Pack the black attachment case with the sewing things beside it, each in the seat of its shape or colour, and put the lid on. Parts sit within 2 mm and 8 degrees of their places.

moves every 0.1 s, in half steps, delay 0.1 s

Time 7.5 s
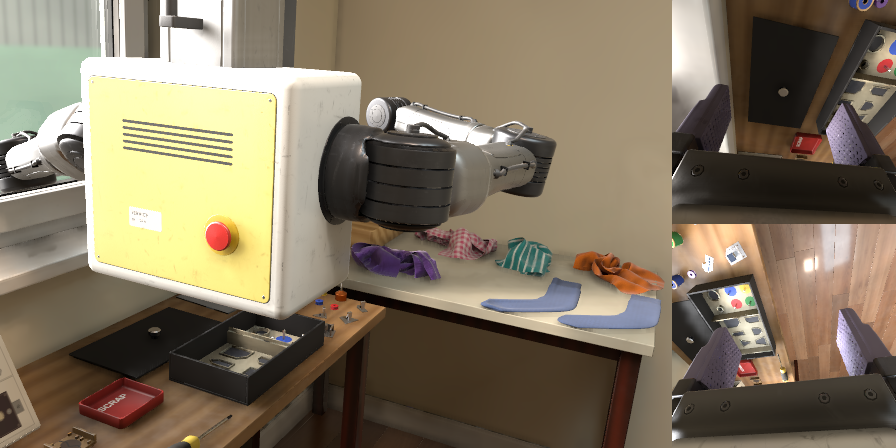C515 R528579584500600500589500455094e576542518 L421600609500600500589500455094e356563561

hold
R500496500 L500496500
R500488500e500488500 L500488500e500488500
R500476500e500474500 L500474500e500474500
R500462500e500462500 L500462500e500460500
R500452500e500456500 L500452500e500456500
R500446500e500450500 L500446500e500452502
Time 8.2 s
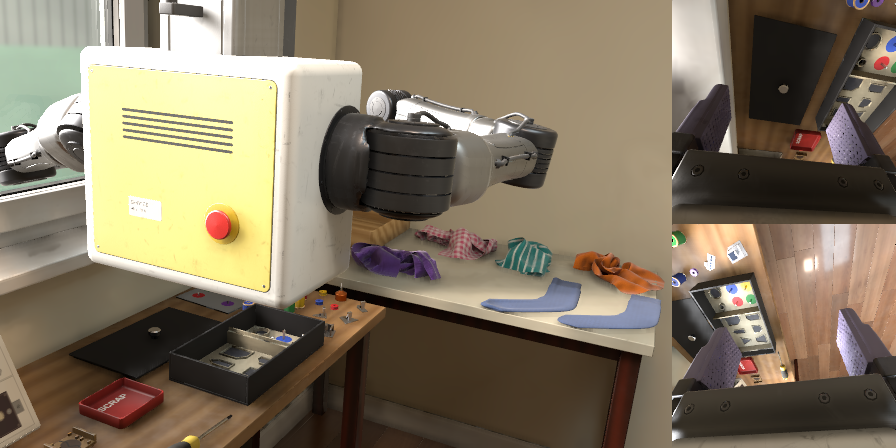C515 R528573584500600500589500455094e576535518 L421594609500600500589500455094e356556561

R500450500e500454500 L500450500e500456502
R500458500e500460500 L500458502e500462500
R500460500e500462500 L500462500e500462500
R500464500e500462500 L500464500e500462500
R500464502e500464500 L500464500e500464500
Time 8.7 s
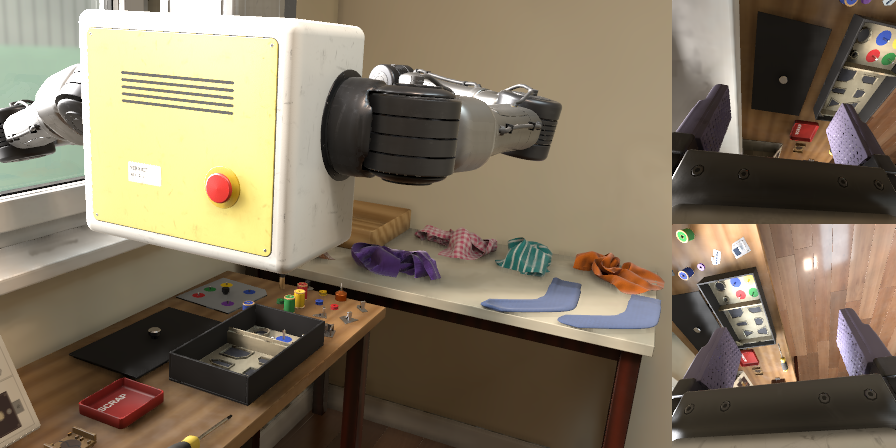C515 R528561584500600500589500455094e576524518 L421582609500600500589500455094e356546561

R500464500e500464500 L500464500e500464500
R500462500e500462500 L500464500e500462500
R500464500e500462500 L500464500e500462500
R500464500e500464500 L500464500e500462500
R500462500e500462500 L500462500e500462500
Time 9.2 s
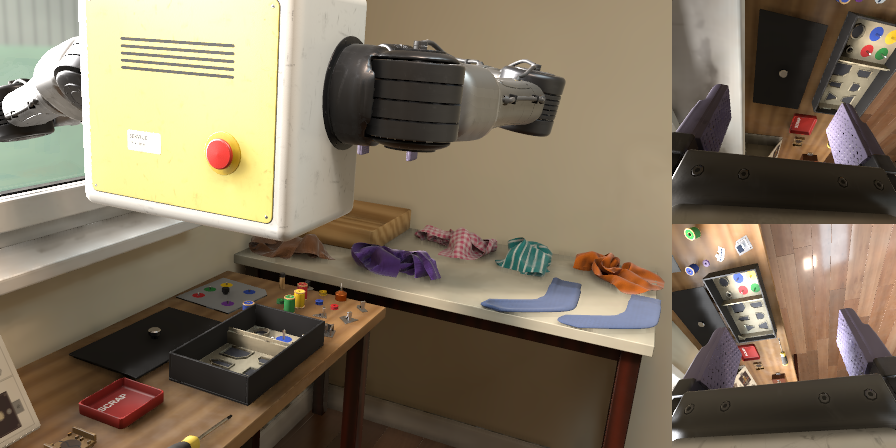C515 R528552584500600500589500455094e576515518 L421573609500600500589500455094e356536561

R500462500e500462500 L500460500e500462500
R500462500e500462500 L500462500e500462500
R500466500e500464500 L500464500e500464500
R500466500e500464500 L500466500e500464500
R500464500e500464500 L500464500e500464500
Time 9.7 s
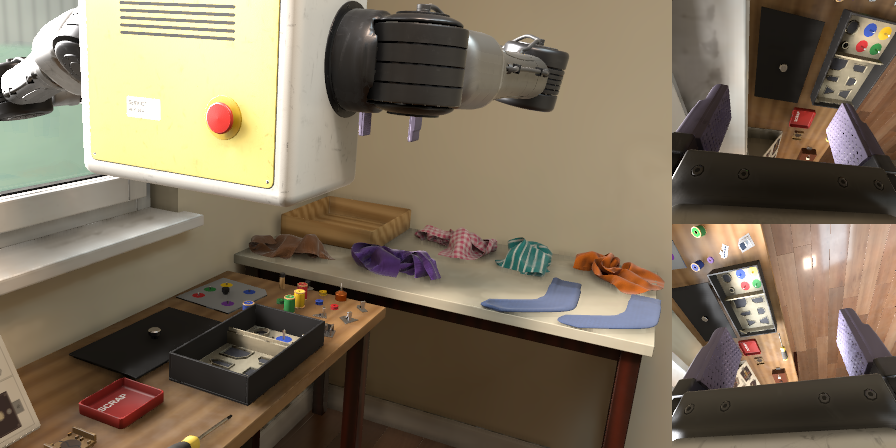C515 R528542584500600500589500455094e576505518 L421563609500600500589500455094e356527561

R500466500e500466500 L500468500e500464498
R500476500e500470500 L500476500e500468498
hold
hold
hold
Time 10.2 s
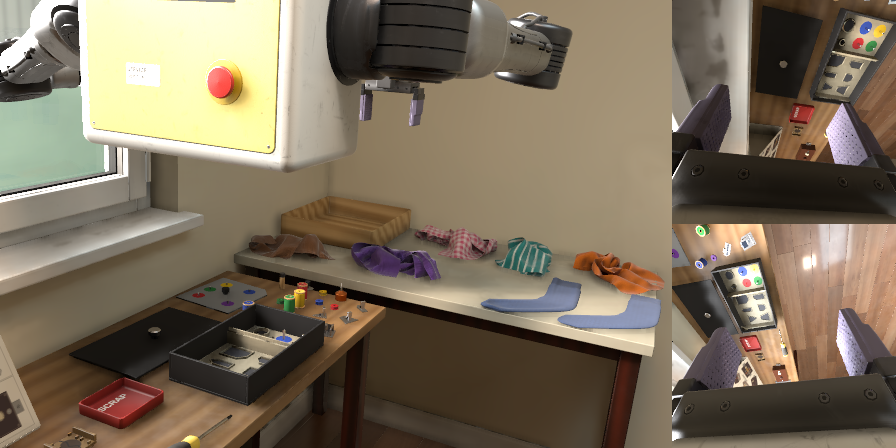C515 R528537584500600500589500455094e576500518 L421557610500600500589500455094e356521561

hold
hold
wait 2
R494502500500498502500
R488506499502494502500e496516502
R480512499504492504500e496528500
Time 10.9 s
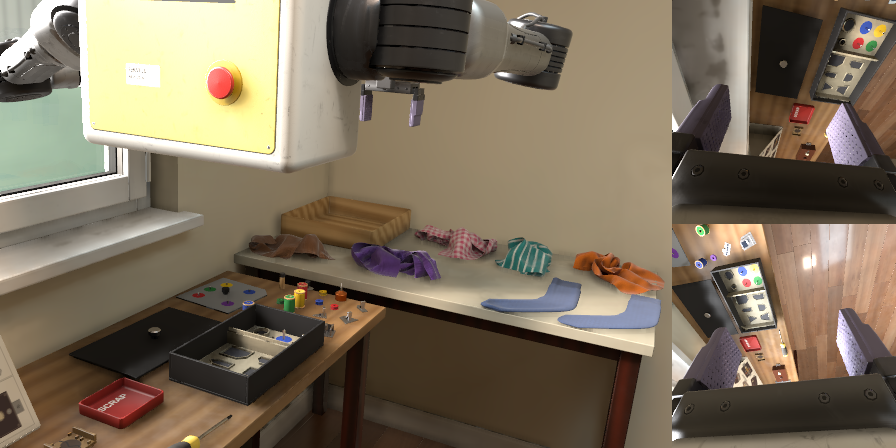C515 R528537584499600500590501456094e575501518 L421557609500600500589500455094e356521561

R476516496504490506500e494540500
R472518496505488508500e492542501 L500500500
R466518495507486509500e488550501
R464520497509486511500e484560499
R462522495509486513500e482570495
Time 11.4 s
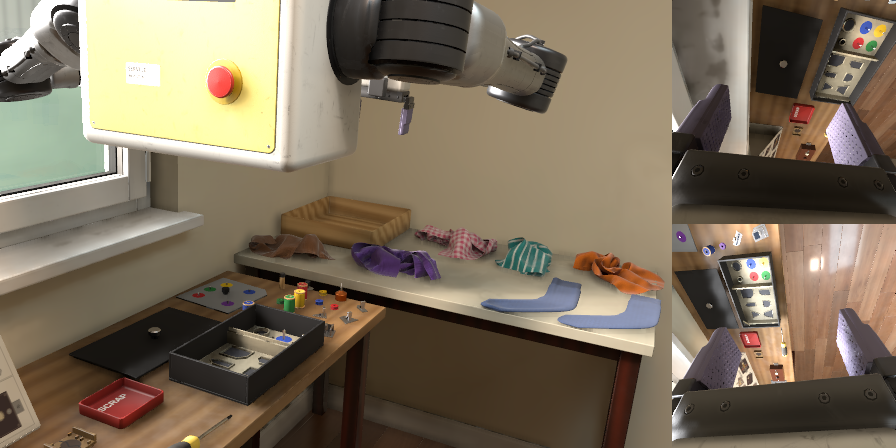C515 R521541583493600505594508466094e573513518 L421557609500600500589500455094e356521561

R464522493511486513500e481576491
R464522493513488515500e477582486
R468522494513490515500e473586482
R474522494515492517500e470590476
R484522493517496517500e468594468
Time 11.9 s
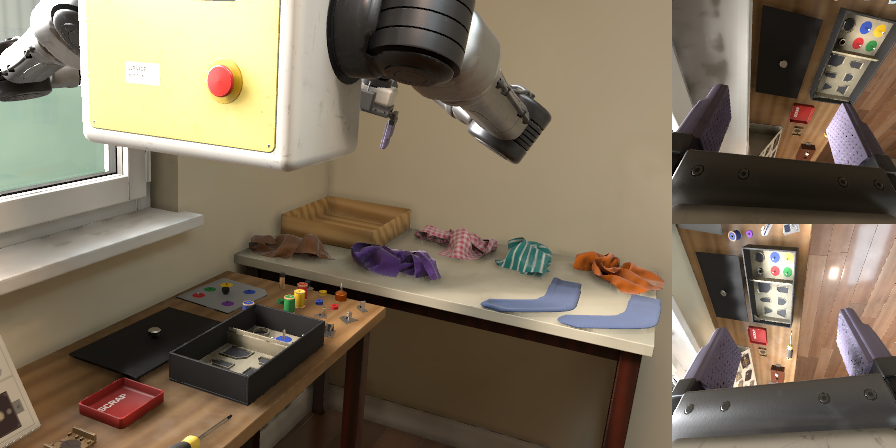C515 R512547582480597513595523478094e567534514 L421557610500600500589500455094e356521561

R497524492517500517500e465596461
R507528490515504515500e459598455
R519532487515510515500e456596447
R531538482513514515500e452594438
R546546477511518511500e449590432
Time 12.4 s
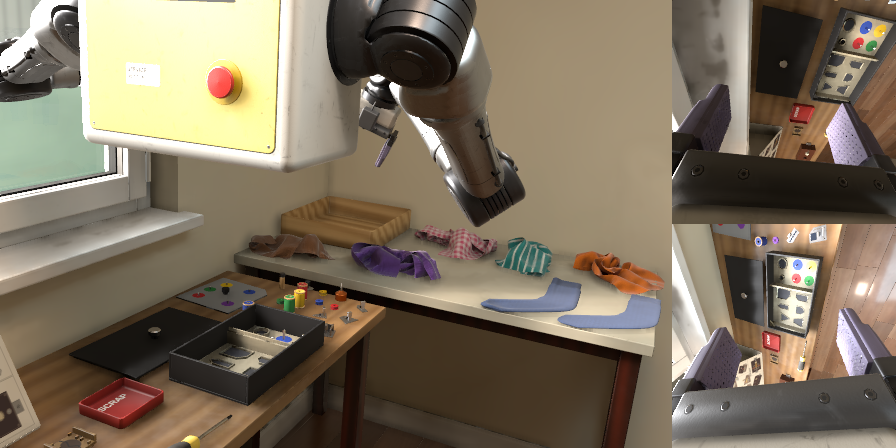C515 R513553579466590528589540479094e556558502 L421557610500600500589500455094e356521561

R558554470507524509500e447584428
R567562461506528506500e444578422
R576574450500530504500e444572416
R581580436496532502500e442564413
R584586422492534499500e440556411
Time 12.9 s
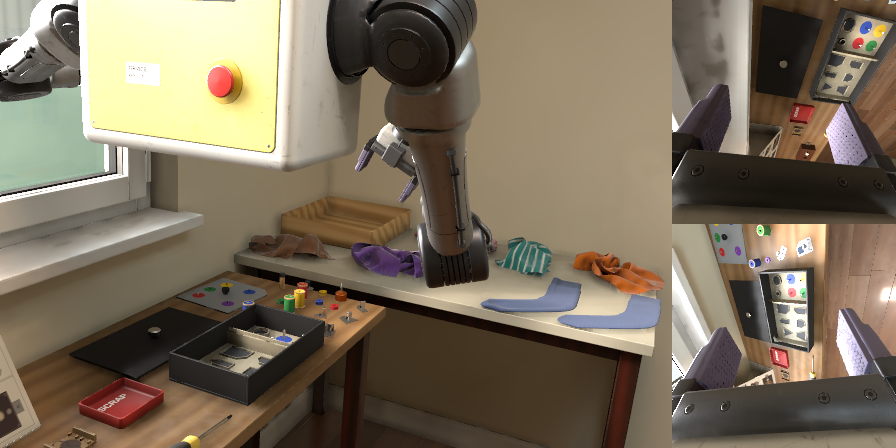C515 R530569569468586539580547462094e542577481 L421557609500600500589500455094e356521561

R585590408488534495500e441548409
R582592396483534493500e441540409
R577590385479534492500e442532411
R569586377477532492500e444524416
R564580370475528492500e448518418
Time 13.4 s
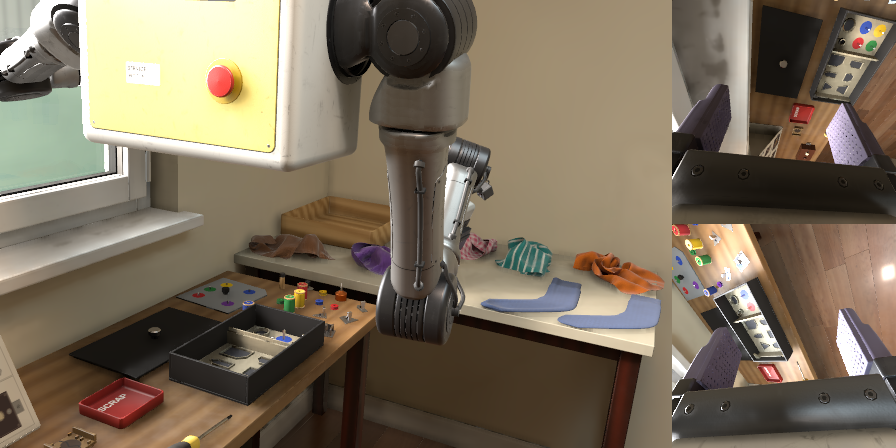C515 R551592543483592535566537434094e527587459 L421557609500600500589500455094e356520561

R556572368475526490500e452512422
R546560371475524490500e455508428
R538550374475522492500e459504435
R531542384476520494500e464500443
R524534395478516494500e470496452
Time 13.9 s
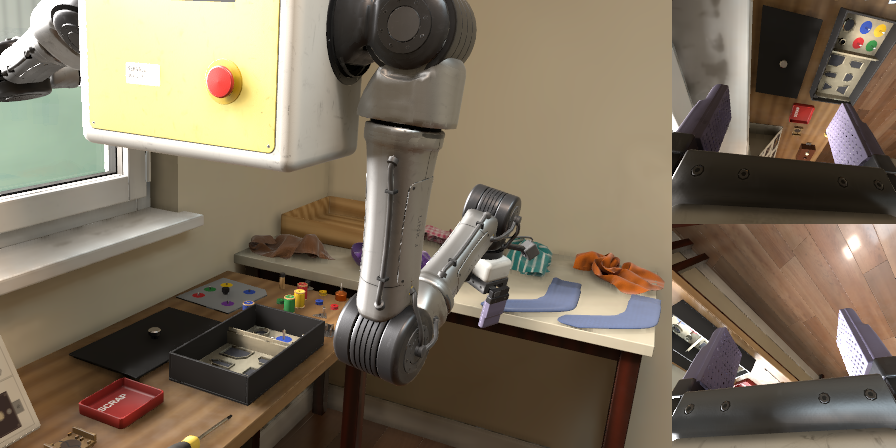C515 R563608510495599516551517416094e516589441 L421557609500600500589500455094e356521561

R517524411480512495500e475496460
R511516429484510495500e480496468
R510512447488508495500e486498477
R505508466492504497500e491498485
R503504484494502500500
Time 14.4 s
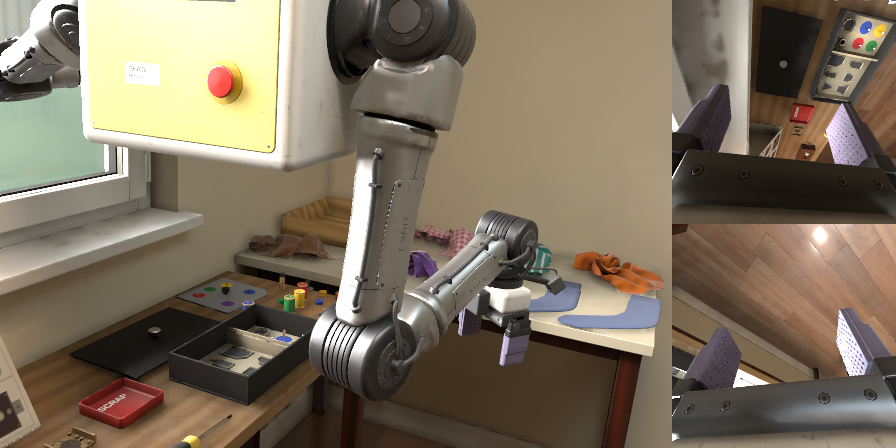C515 R567613490500600502543502410094e511588433 L421557609500600500589500455094e356521561

R500500496
hold
hold
hold
B500500499
B501500496
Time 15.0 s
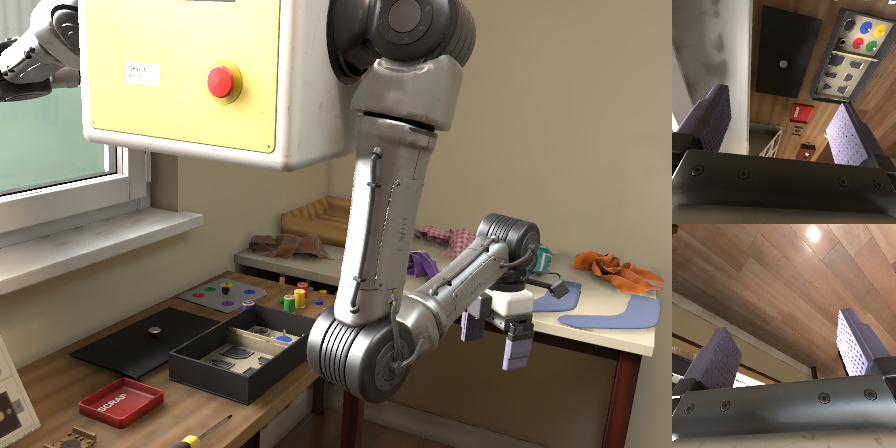C515 R567613489500600501542501409094e511588433 L421557609500600500589500455094e356521561

B502500490
B503500485
B503500479
B504500474
B505500469
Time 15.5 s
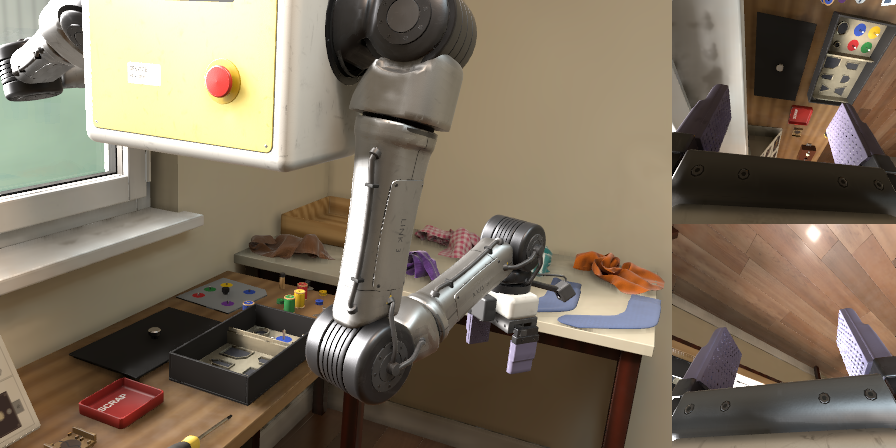C515 R569613485500600501538501407094e510588431 L429557612500600500587500451094e363521568

B507501464
B508501459
B510501455
B511501450
B512502445
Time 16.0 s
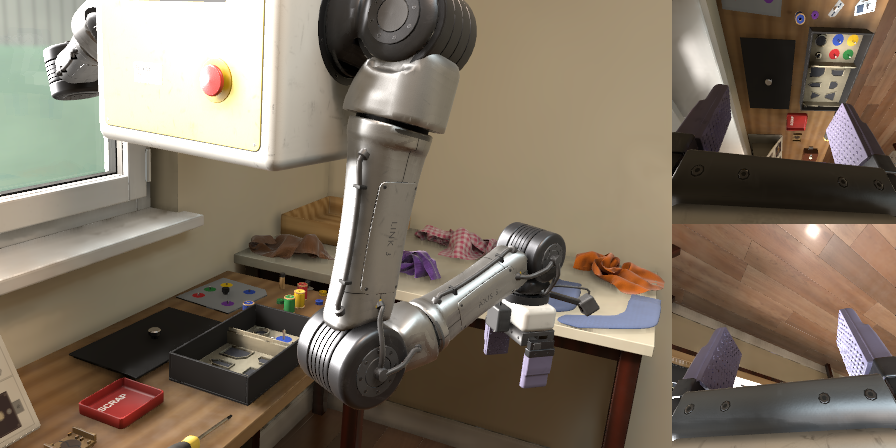C515 R573613474500600501525501403094e507588429 L452557620500600500579500439094e382521586

B514503441
B515504437
B517505433
B518507430
B520508427
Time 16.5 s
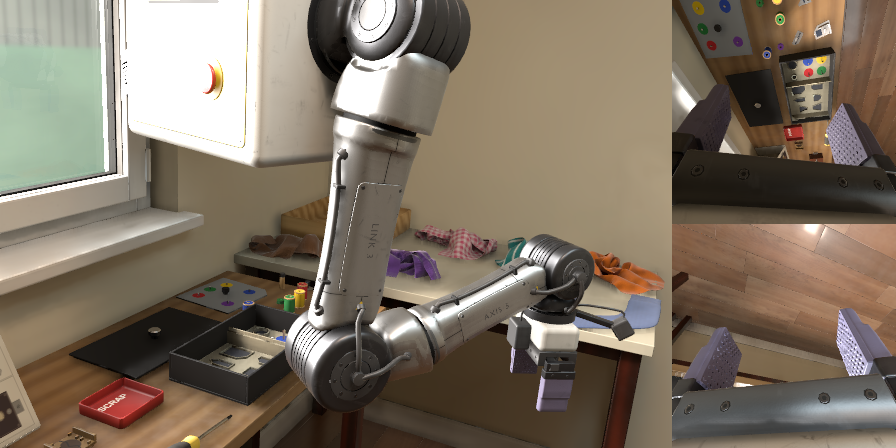C515 R576613457500600501503501400094e502588428 L490557626500600500564500423094e415521610

B521510423
B522512419
B522514418
B523516415
B523518413
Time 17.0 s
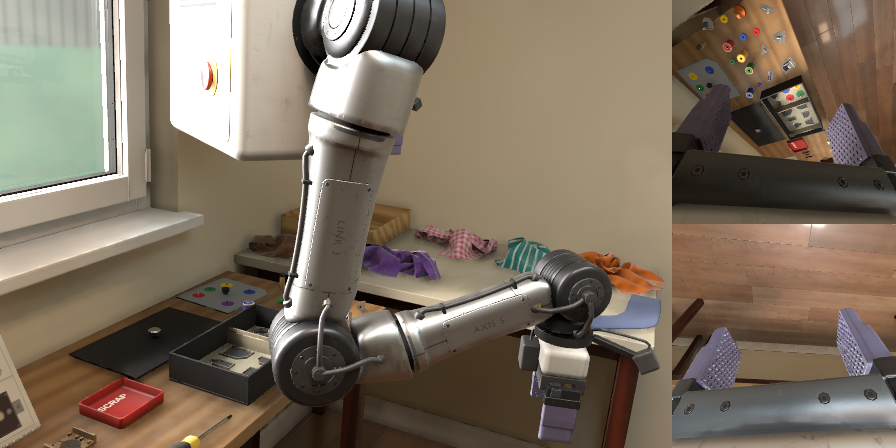C515 R574613439500600501475501403094e494588433 L538557626500600500540500409094e462521631

B523520411
B523523410
B522525409
B520527409
B518528408
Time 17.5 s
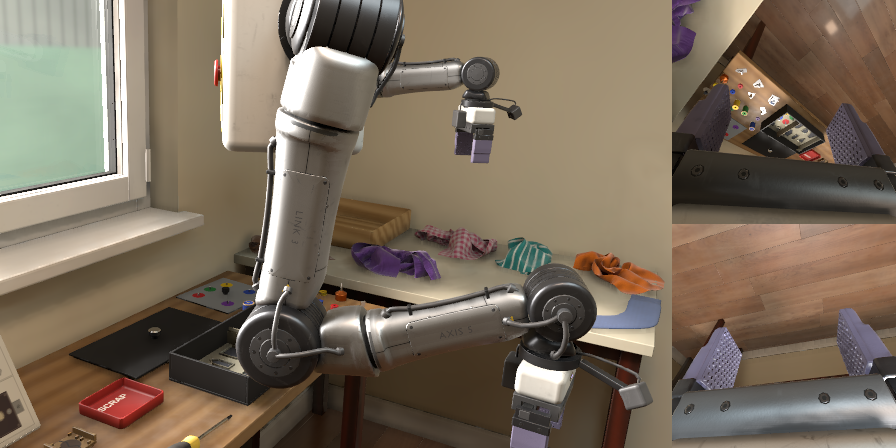C515 R563613425501600501446501416094e484588444 L588557613500600500510500400094e517521643

B517529407
B515530408
B513531408
B511531409
B508531409
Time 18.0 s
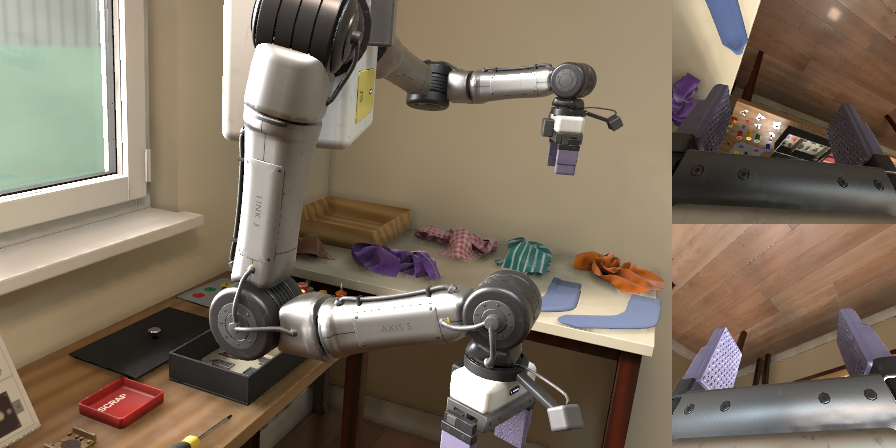C515 R543614419501600501421501438094e475588462 L627557589500600500477500403094e570521639

B506530411
B504529413
B502528415
B500527417
B499525420
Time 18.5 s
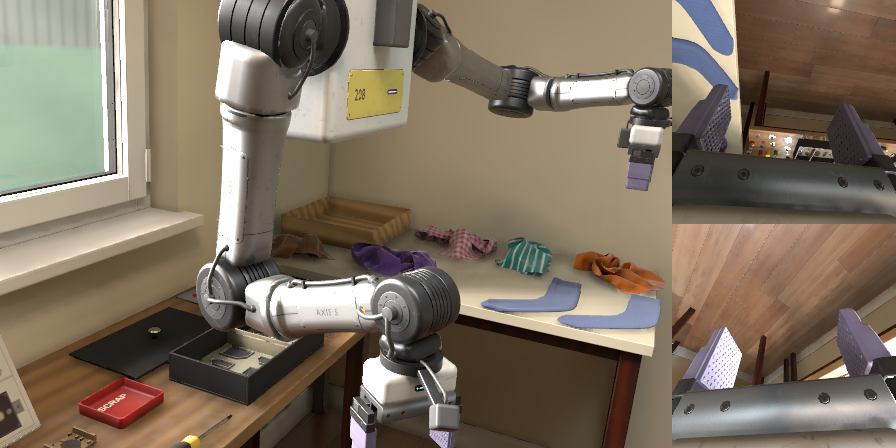C515 R519613421501600500406501465094e467588483 L651557556500600500448500415094e611521623

B497523423
B496520426
B496519429
B495517432
B495515436
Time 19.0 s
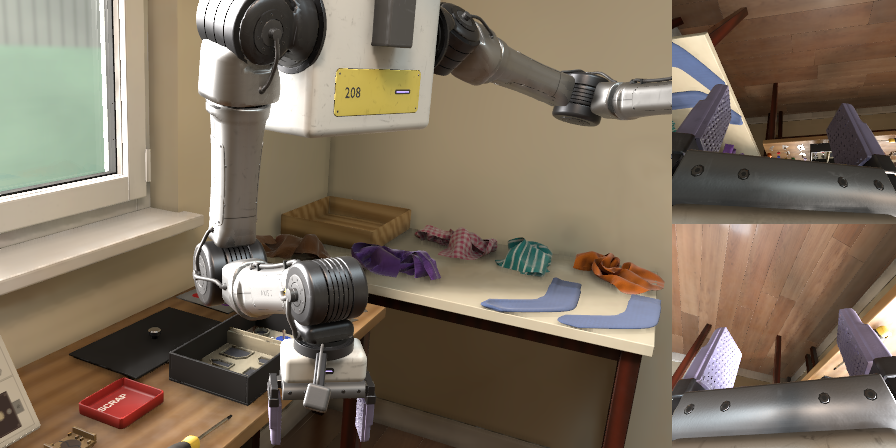C515 R495613428501600500400501491094e461588502 L659557524500600500427500431094e637521600

B495513440
B495511445
B495509449
B496508454
B496507458
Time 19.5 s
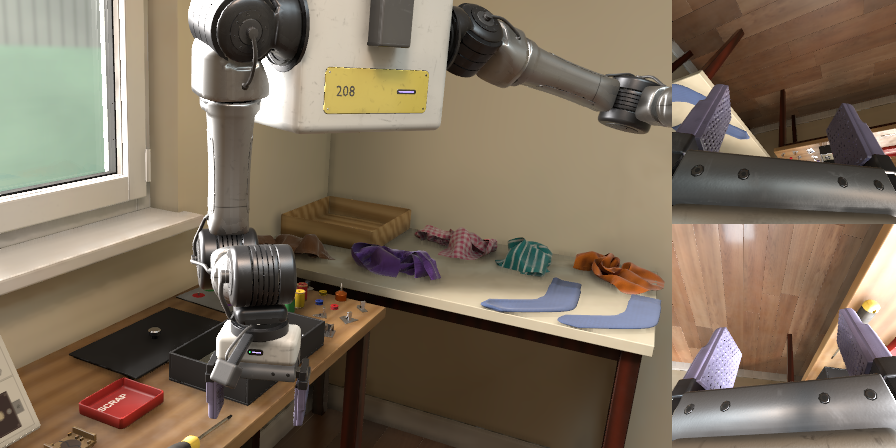C515 R477614438501600500401501511094e458588516 L656557499500600500415500447094e650521578

B496506463
B496505468
B497504473
B498503479
B499502484
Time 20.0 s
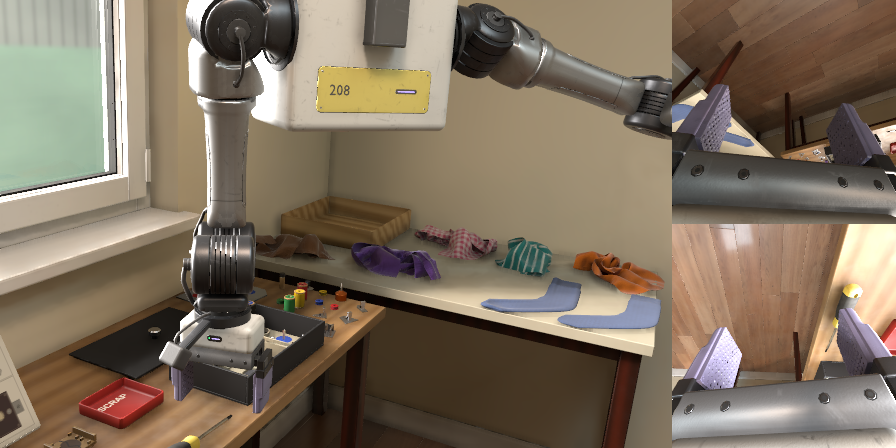C515 R467614445501600500403501523094e457588524 L652557484500600500409500458094e654521565

B499501489
hold
B500500497
B500501495
B499502489
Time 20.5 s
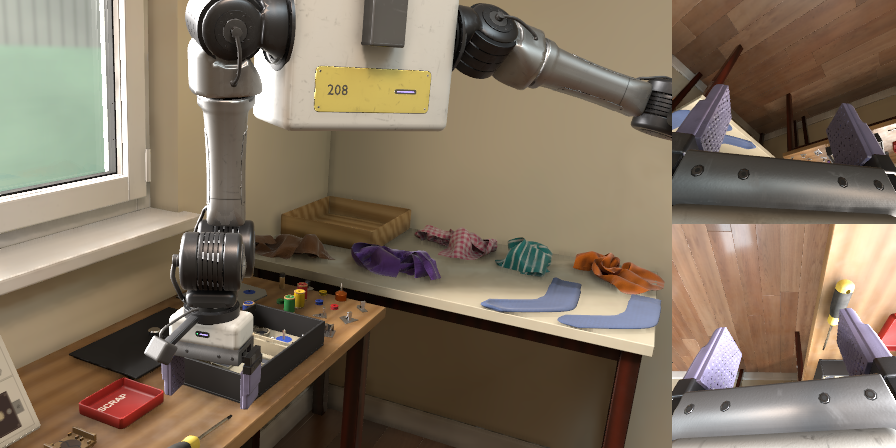C515 R464614446501600500403501526094e457588525 L650557481500600500408500460094e655521561

B498502484
B497503478
B496504473
B495505467
B495506463
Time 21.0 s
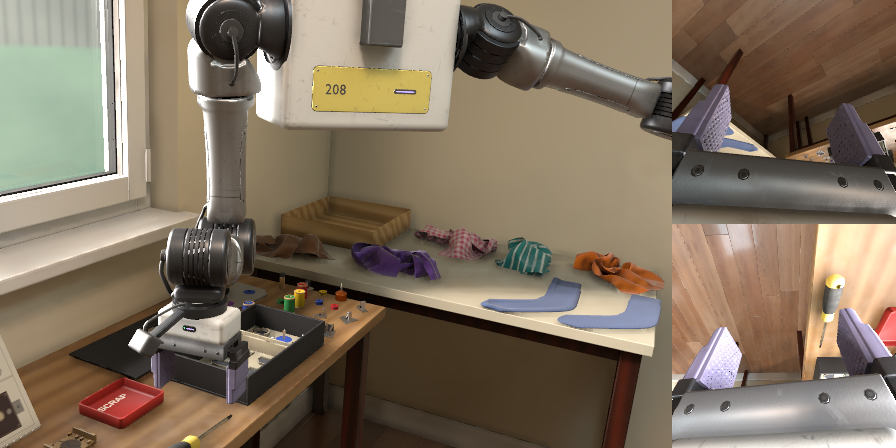C515 R458613451501600500406501533094e456588532 L646557472500600500406500467094e657521551

B494507458
B492507453
B490508448
B489509444
B488509440
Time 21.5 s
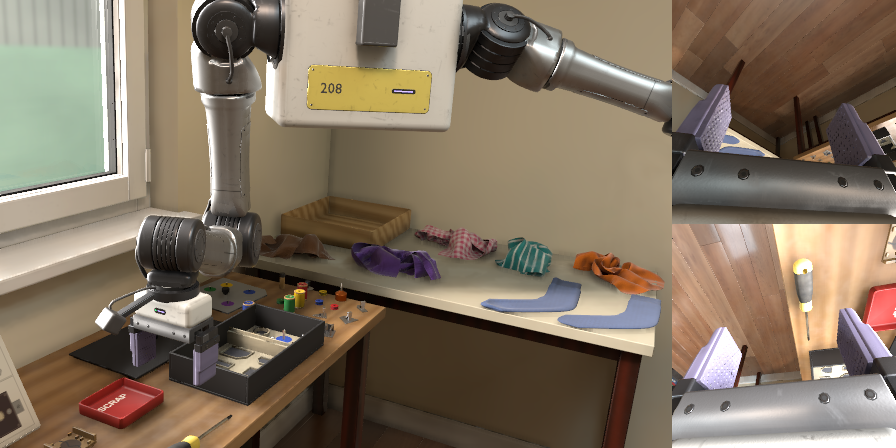C515 R445613466501600500412501548094e457588546 L635557456500600500401500483094e658521531

B486510435
B484511431
B481511428
B479510426
B477510422
